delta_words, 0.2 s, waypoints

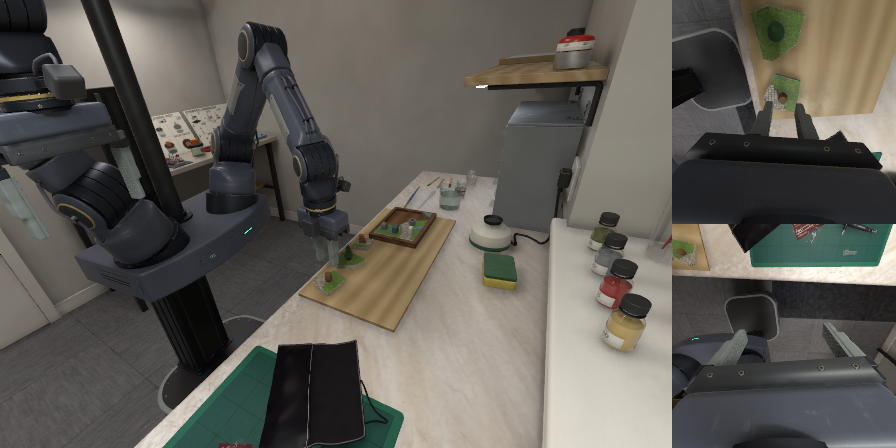R -330 135 357, 0 100 0, -42 0 -91, 110. L -54 387 574, 0 100 1, 75 0 -67, 31. Base. Camera 1253, -4 47 88, 100 9 0

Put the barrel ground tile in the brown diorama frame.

R right 0 tipaway 0 L left 2 near 2 tipleft 1 B500500500
